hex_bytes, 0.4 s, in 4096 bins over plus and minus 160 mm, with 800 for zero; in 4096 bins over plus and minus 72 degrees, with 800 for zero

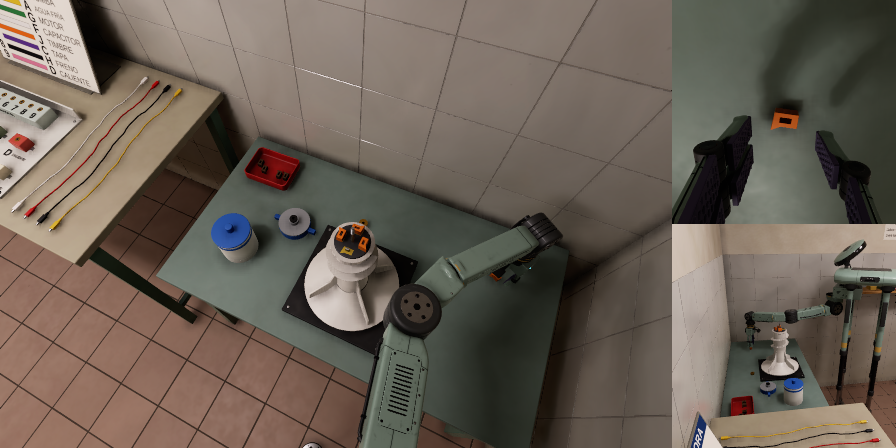R 425 988 369, 0 100 0, 63 0 -78, 53. Base. Camera 1029, -3 88 47, 100 3 0

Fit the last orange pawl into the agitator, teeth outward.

7EE7FD967800800800B4E800800800
